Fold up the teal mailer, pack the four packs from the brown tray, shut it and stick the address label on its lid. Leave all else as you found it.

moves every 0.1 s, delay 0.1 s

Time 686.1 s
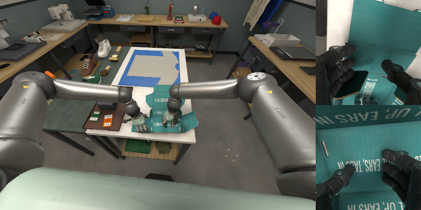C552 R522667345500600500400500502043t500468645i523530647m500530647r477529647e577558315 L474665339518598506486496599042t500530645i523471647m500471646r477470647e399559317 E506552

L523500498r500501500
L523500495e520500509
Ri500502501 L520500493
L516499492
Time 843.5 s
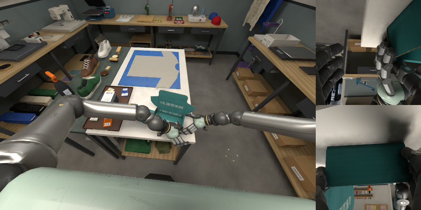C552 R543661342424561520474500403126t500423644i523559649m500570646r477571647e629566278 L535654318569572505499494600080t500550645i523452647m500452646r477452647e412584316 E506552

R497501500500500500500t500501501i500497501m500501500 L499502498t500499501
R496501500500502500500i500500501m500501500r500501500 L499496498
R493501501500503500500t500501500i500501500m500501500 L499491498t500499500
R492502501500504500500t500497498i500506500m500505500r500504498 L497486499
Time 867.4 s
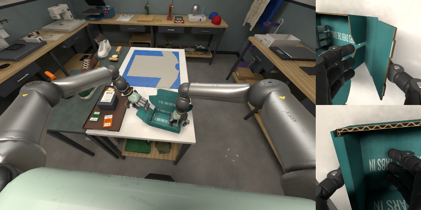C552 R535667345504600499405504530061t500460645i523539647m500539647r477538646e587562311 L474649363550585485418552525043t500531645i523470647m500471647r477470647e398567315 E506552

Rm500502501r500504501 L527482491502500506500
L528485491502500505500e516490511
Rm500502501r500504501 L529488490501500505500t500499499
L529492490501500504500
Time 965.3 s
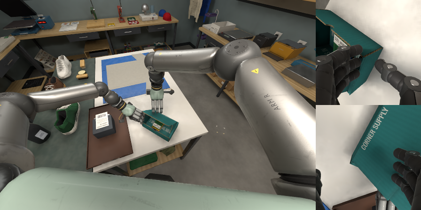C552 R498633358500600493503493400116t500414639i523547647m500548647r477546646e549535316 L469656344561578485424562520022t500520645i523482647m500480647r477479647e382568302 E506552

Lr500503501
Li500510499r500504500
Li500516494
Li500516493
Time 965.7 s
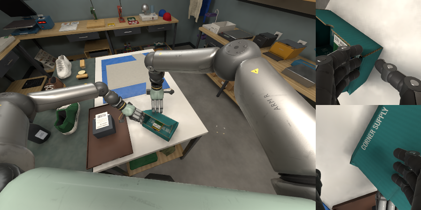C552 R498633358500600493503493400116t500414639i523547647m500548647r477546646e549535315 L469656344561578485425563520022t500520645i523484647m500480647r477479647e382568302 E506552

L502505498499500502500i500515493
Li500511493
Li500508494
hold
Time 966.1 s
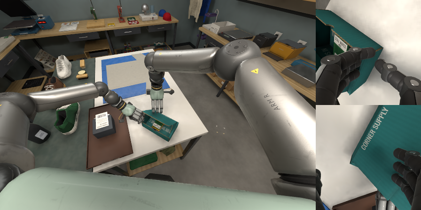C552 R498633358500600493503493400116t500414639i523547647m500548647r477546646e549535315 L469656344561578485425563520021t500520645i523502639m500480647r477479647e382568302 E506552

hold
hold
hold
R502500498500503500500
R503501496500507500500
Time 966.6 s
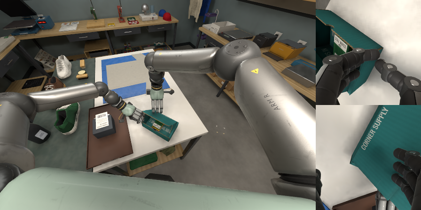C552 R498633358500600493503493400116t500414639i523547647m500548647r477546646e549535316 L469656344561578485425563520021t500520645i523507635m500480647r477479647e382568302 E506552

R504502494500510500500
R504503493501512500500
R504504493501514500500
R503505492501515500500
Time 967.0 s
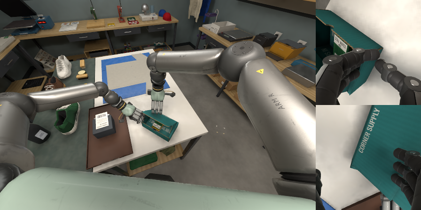C552 R499634356499600493487493401116t500414639i523547647m500548647r477545646e553536316 L469656344561578485425563520021t500520645i523507635m500481647r477479647e382568302 E506552

R503507490501516500500
R503509490501516500500
R504509490501516499500
R505509488501515499500
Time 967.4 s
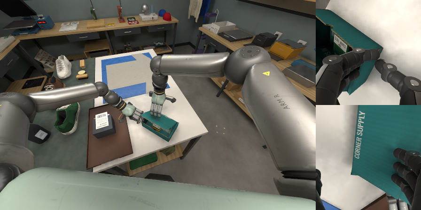C552 R500637352497600494465493407116t500414639i523547647m500548647r477546646e559539317 L469656344561578485425563520021t500520645i523507635m500481647r477479647e382568302 E506552

R506512485501514499500
R507514483501512499500
R508517482501507499500
R508519481502502499500i500502499r500501500
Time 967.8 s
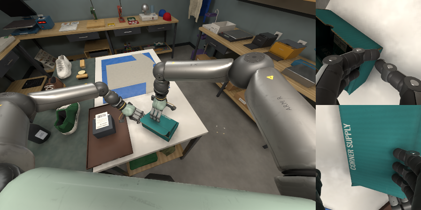C552 R502641346497600496447495415115t500414639i523546647m500546647r477547646e564543317 L469656344561578485425563520021t500520645i523507635m500481647r477479647e382568302 E506552

R506521481m500503500
R502521480501499498500i500504500m500504500 Lr500506499
R495517478500499499500m500506500r500501500 Lm500505498
R490511477i500501500m500507500 Lr500508498
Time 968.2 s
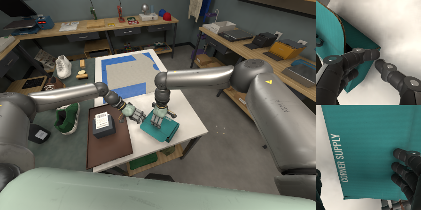C552 R503648340498600498446497416113t500414639i523546646m500545646r477545646e567548316 L469657344561578485425563520024t500520645i523507635m500478649r477477648e382568302 E506552

R489509477
R489508479500499500500e490505502
R490508481e490503501
R492508484500499499500
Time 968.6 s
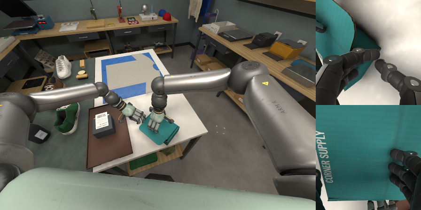C552 R499649333497600497446495416107t500414639i523540645m500538645r477542646e566549317 L469656344561578484425563521023t500520645i523507635m500479649r477477648e382568302 E506552

R496508489
hold
hold
Lr500509498
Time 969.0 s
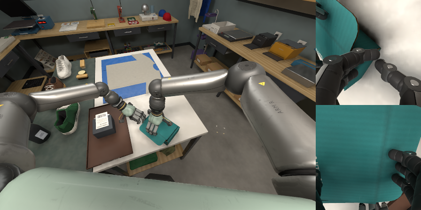C552 R497650330497600495447494415120t500414639i523539644m500551646r477546646e564550317 L469657344561578484425563521024t500520645i523507635m500478649r477476648e383568302 E506552

R501504498
R501502498
R501499498
R501497499
R501496499i500502500
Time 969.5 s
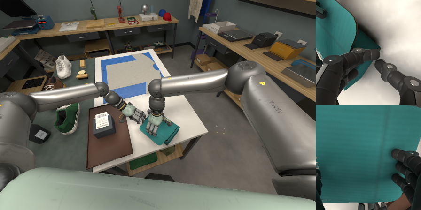C552 R497650329498600495447495415120t500414639i523545646m500551646r477546646e564550317 L469657344561578484425563520024t500520645i523507635m500478649r477476648e383568302 E506552

Ri500502500
R501499500
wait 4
R502500500
hold
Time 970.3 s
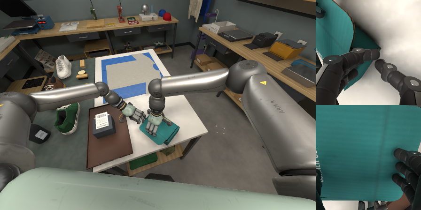C552 R497649329498600496447496415120t500414639i523547646m500551646r477547646e564549317 L469657344561578484425563520024t500520645i523507635m500478649r477476648e383568302 E506552

hold
hold
R501501500497500502500
R501503500494500505500 L500502500
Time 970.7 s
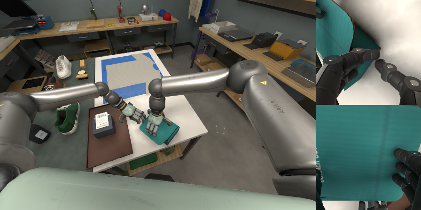C552 R497649329497600496447495415120t500414639i523547646m500551646r477547646e565549317 L469657344561578484425563520024t500520645i523507635m500478649r477476648e383568302 E506552

R502504500494500506500
R502503500495500505500 L501501500
R501502499496500503500
R501501499497500502500t500503502 L500500500
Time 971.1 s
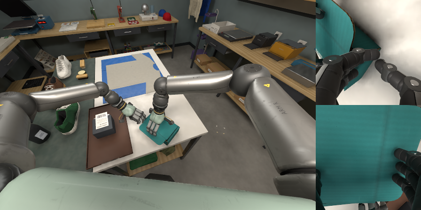C552 R497650329490599488448484416120t500413639i523548646m500551646r477547646e568552316 L469657344560578484425563520023t500520645i523507635m500479649r477477648e382568302 E506552

Rt500510506 L499500500
Rt500512507 L498499501
Rt500513507 L497498501
Rt500514507 L496497502m500505498
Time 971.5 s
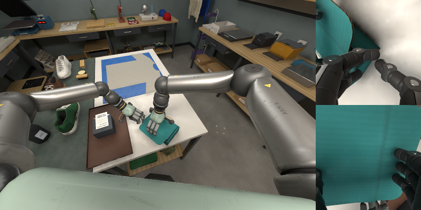C552 R497650330489599487448483416118t500416641i523548646m500551646r477547646e569552316 L468657344560578484424562520025t500520645i523507635m500477649r477484646e382568302 E506552

Rt500514507 L496496502
Lm500505498
R501504496t500510505
Rt500505503
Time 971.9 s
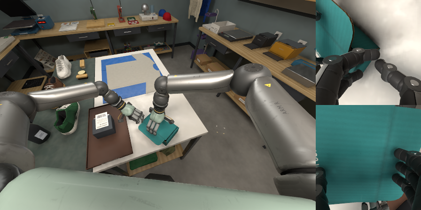C552 R497650330490599488448484416114t500420643i523548646m500551646r477547646e569551316 L467657344559579483424562520025t500520645i523507635m500477649r477485646e382567302 E506552

R501499499500500500500t500501500 L501499499500500500500m500504499
Rt500496497
Rt500489493
Rt500489493
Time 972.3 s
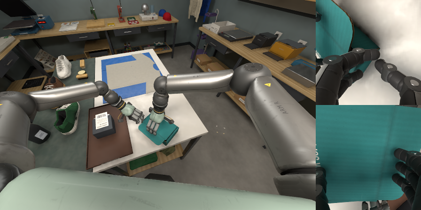C552 R497649330490599489448486416113t500420643i523548646m500551646r477547646e569551316 L467657344559579483424562520025t500520645i523507635m500477649r477485646e383567302 E506552

Rt500492495
Rt500498499
R501501497499500501500t500501501 L501499500501499501500
R501503495498501501500t500503502 L501498501502498501500
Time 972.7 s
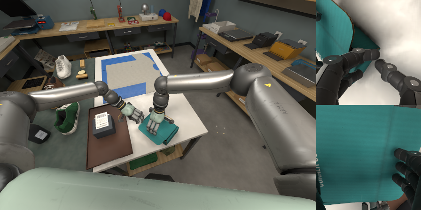C552 R497650330490599488448484416123t500410637i523548646m500551646r477547646e569551316 L467656344559579483424562520025t500520645i523507635m500477650r477485646e382567302 E506552

R501503495498501501500 L500496501
Rt500504502 L497495501
Rt500507504 L495494502
Rt500510506 L493493503
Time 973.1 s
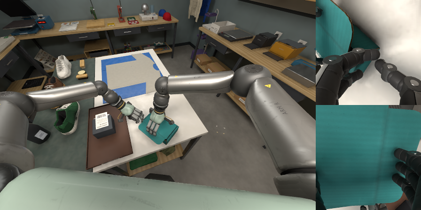C552 R497650329489598487448483417124t500410637i523548646m500551646r477547646e570552316 L467656344559579485423561520025t500520645i523507635m500477650r477485646e382567301 E506552

Rt500515508 L495494503
Rt500515508 L497495502
Rt500515508
Rt500514508 Lm500504499
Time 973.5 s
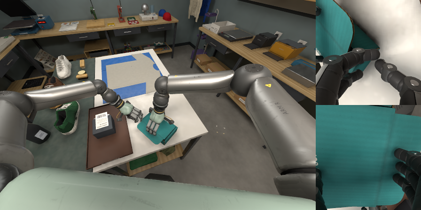C552 R497649330489599488448484416118t500415640i523548646m500551646r477548646e569552316 L465655345559579485423561520026t500520645i523507635m500476650r477485646e381566301 E506552

Rt500514507i500499500
L500498501
Rt500493495 L500502500
Rt500487491 L501504500
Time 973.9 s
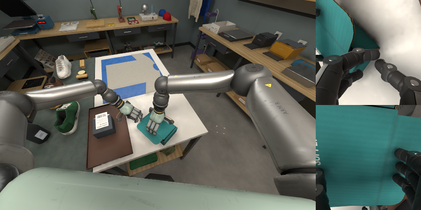C552 R497649330489599488448484416115t500418642i523548646m500551646r477548646e569551316 L465655345559579485423561520025t500520645i523507635m500477651r477485646e381566301 E506552

Rt500484488 L501504499
L501504499498499497500m500504499
Rt500497498 L501504499495499494500
Rt500506504 L501505499493499492500
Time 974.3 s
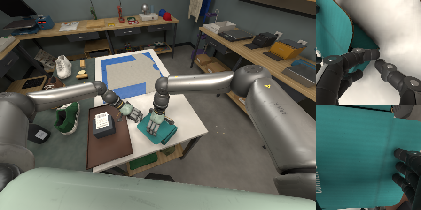C552 R497650329489598486448482417126t500404632i523547646m500551646r477547646e570552316 L465657346562577483426564518026t500520645i523507635m500476651r477485646e382567301 E506552

Rt500509507 L501505499491499491500m500504499
Rt500509506 L501505499491500491500
Rt500514508 L501505499491500491500
Rt500516510 L501505498490499490500
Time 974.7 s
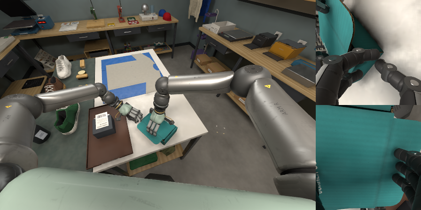C552 R497650329489598486447482417125t500409636i523548646m500551646r477547646e570552316 L465658346572564474436576509026t500520645i523507635m500476650r477485646e385571303 E506552

Rt500515509 L502505497490500490500
Rt500515508 L502505498491500491500
Rt500517509 L501505498492500492500
Rt500515508 L501504497494500495500
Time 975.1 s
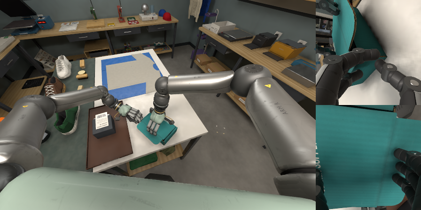C552 R498650330489599488447484417119t500414640i523547646m500551646r477547646e570552316 L465659346581549467448585498027t500520645i523507635m500475650r477485646e391576306 E506552

Rt500513506 Lm500505499
Rt500508504 Lm500505499
R501499499500500500500t500501501 L501499499500500500500m500505499
R501499499t500498498
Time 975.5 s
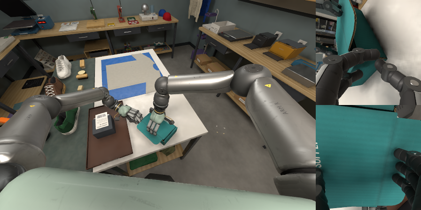C552 R498650330490599488447485417118t500416641i523547646m500551646r477547646e569552316 L465660345582544465451587495028t500520645i523507635m500474650r477485646e394577308 E506552

Rt500494496
Rt500490493 Lm500504499
Rt500491493
Rt500498498 L501499498t500499500i500482512m500510497r500500501
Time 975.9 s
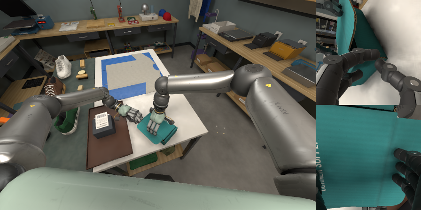C552 R498650330490599488447484417123t500410637i523547646m500551646r477547646e569552316 L465659345582544465451587495027t500520645i523507635m500475650r477485646e394577308 E506552

R503500497t500503502 L499494499t500495500i500483512r500503501
R505500495t500505504 L498489500501500501500m500509497
R507499493 L500487500505500502500t500495500i500495503r500505500
R508499491t500503502 L503487499509499503500t500495500
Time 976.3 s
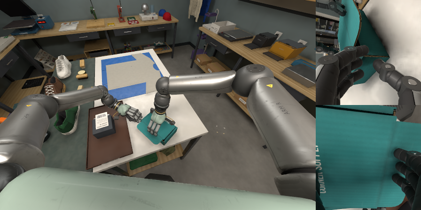C552 R499650329490599488447484417123t500410637i523547646m500551646r477547646e571552316 L465657346582545465451587495016t500517645i523491646m500483647r477487647e393576307 E506552

R508499491 L506486498511499504500t500496498i500502499m500504499r500503499
R508499492 L507486499512499505500t500499500i500499500m500501500r500501500
R505500495t500501500 L507488499510499505500t500499500i500499500m500504500
R503500498 L504493499505500503500t500498500i500501500m500501500r500501500
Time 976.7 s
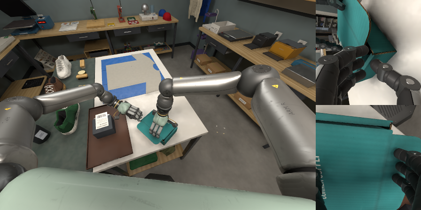C552 R502650326490599488447484417120t500413639i523547646m500551646r477547646e574552315 L467651346579556475445583509009t500512644i523491646m500486646r477490646e384573302 E506552

Lt500492496i500505498m500504498r500504498
Lt500500501i500500501m500503500r500499500
Lt500499500i500501500m500502500r500501500
Rt500505503 Lt500496499i500501500m500503500r500502500
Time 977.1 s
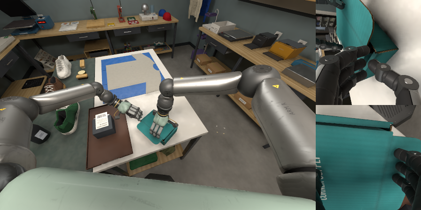C552 R502650325490599488447484417120t500414639i523547646m500551646r477547646e575552315 L467651346578558476443582512003t500509643i523492646m500489646r477491646e382571300 E506552

R500500497499500501500t500511506 L499501499499500499500t500502501i500498500m500501500r500499500
R499501496498499501500t500512507
Rt500512507 L504495499504500502500r500498501
R499502497t500513507 L511488498508500506500
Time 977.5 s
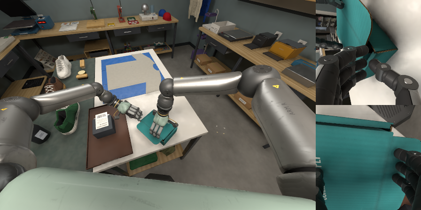C552 R502650325489599487447483417117t500417641i523547646m500551646r477547646e575552315 L467651347578557476444582511002t500510644i523491646m500490646r477491646e383572301 E506552

Rt500512506 L511487498506501507500
Rt500506503
Rt500497498
Rt500489493 L501500499
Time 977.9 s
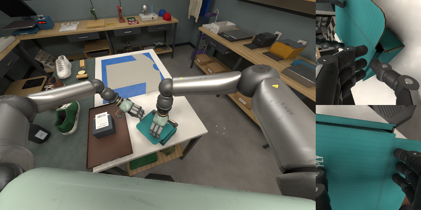C552 R502650326490599488447484416114t500420644i523547646m500551646r477547646e574552316 L470647347574564480438577517003t500511645i523490646m500490646r477490647e381569301 E506552

Rt500484489
Rt500483487
hold
R501500498499500501500t500501500
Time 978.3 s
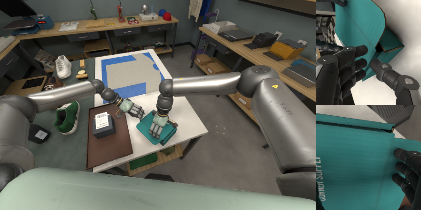C552 R502650325489598486448483417126t500405633i523547646m500551646r477547646e574552315 L470647346574564479438577517003t500511645i523490646m500490646r477490647e381569300 E506552

Rt500508506
Rt500510508
Rt500508506 L499500499500500499500
R501500499t500510507 L497502499500499498500
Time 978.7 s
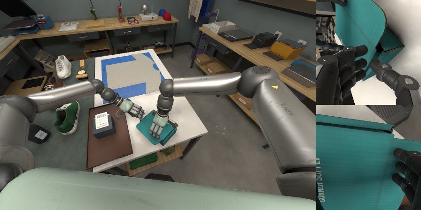C552 R501650325489598486448482417125t500409636i523547646m500551646r477547646e575553315 L470647346574564479438577517003t500511645i523490646m500490646r477490647e381569300 E506552

Rt500515509 L504497498501500503500
Rt500518510 L514489497502502509500
Rt500518509 L521488495503503511500
Rt500512506 L524493493503503510500
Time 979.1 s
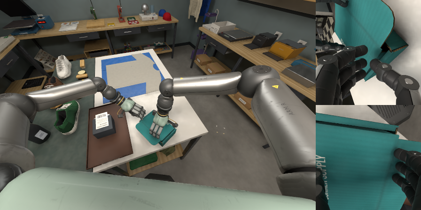C552 R502650325489599487448483417117t500416641i523547646m500551646r477547646e575552315 L473645346569569480434572519003t500511645i523490646m500490646r477490647e382568301 E506552

Rt500505502 L522499492503503508500
Rt500499499 L518504493502502505500
Rt500494496 L511508494501502503500
Rt500493495 L505510496
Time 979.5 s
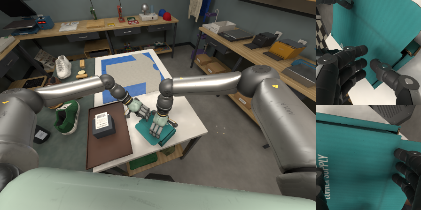C552 R501650325489599487448484416116t500417642i523547646m500551646r477546646e574552315 L481646343561576480428565524003t500511645i523490646m500490646r477490647e386567306 E506552

L502509498
Rt500498499 L501508499
Rt500505504 L501506499
Rt500512507 L502504499
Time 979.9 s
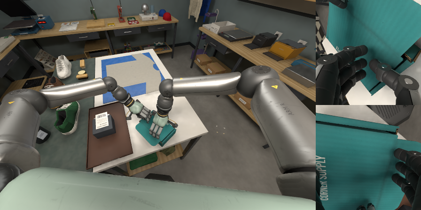C552 R501650325489598486448483416121t500412638i523547646m500551646r477546646e575552315 L481650343561577479427564525002t500510644i523490646m500490646r477490647e389569307 E506552

Rt500515508 L502502499t500502501
Rt500516508 L501501499
Rt500514507 Lt500503501
Rt500510505
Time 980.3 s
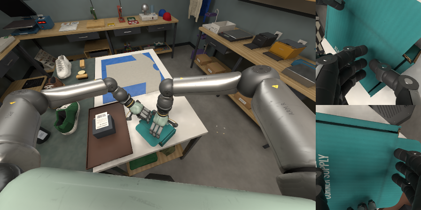C552 R502650325489599487448484416116t500418642i523547646m500551646r477546646e574552315 L481651343561577479427564525002t500510644i523490646m500490646r477490647e389570307 E506552

Rt500504502
R499498495500500499500t500499499 L501500499t500504502
R498494495503500497500t500494497 L501501499
R491491491506499495500t500490494 L501502499t500504502
R483492485508499494500t500493496 L501502499
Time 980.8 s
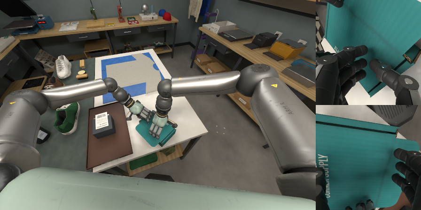C552 R501649324492599490447487416116t500418642i523547646m500551646r477546646e573551315 L481651343561577479427564525002t500510644i523490646m500490646r477490647e389570307 E506552

R476494480510499493500t500497498e459484504 Lt500505502
R474495479511499493500t500501500e450480501 Lt500506502
R473497478512499493500e450493499
R476501479511499494500t500502501 Lt500507503
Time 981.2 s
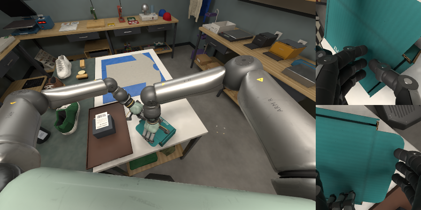C552 R492646318502600504448505415122t500412639i523547646m500551646r477546646e556545317 L481651343561577479427564525001t500509644i523490646m500490646r477490647e389570307 E506552

R484510486507499496500 Lt500508503
R494520494503500498500
R504521502 L501502499t500508503
R509515507 Lt500509503
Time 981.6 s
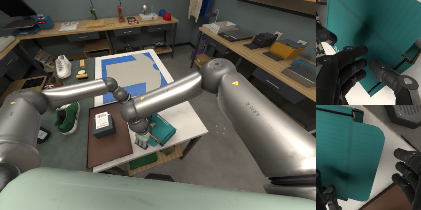C552 R485651312509598515449517415120t500414639i523547646m500551646r477546646e542548315 L482651343561577479427564525002t500510644i523490646m500490646r477490647e390570307 E506552

R510507506500499500500
R507501503 Lt500510503
R506499501500498500500
R508499501500497500500 Lt500510503
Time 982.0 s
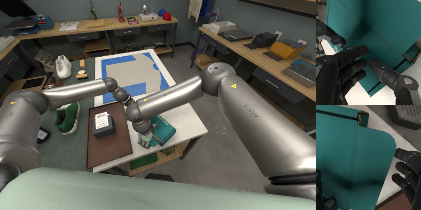C552 R488655315509598515450517415120t500414640i523547646m500551646r477546646e544550316 L482651343561577479427564525002t500510644i523490646m500490646r477490647e389570307 E506552

R511499502500497500500 Lt500510503
R514499503500496500500 Lt500511504
R516500504500495500500
R516500505500495500500 Lt500511504
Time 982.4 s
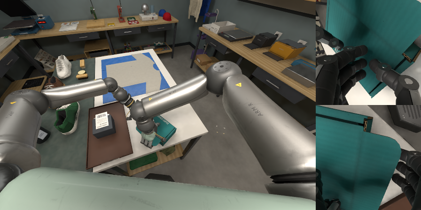C552 R492655316508598515454517413120t500414640i523548646m500551646r477546646e548549316 L482651343561577479428564525002t500510644i523490646m500490646r477490647e389570307 E506552

R516499506500494500500 Lt500511504
R516499507500494500500
R515499508500493500500 Lt500511504
R514499509500491500500 Lt500511503
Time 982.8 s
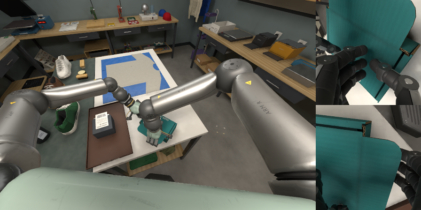C552 R497655318507598516461517410120t500414640i523549646m500551646r477546646e555548317 L482651344561577480428564525003t500511645i523490646m500490646r477490647e389570307 E506552

R512499509500489500500 Lt500512503
R511499509500487500500
R509499509500487501500
R509500509500488501500
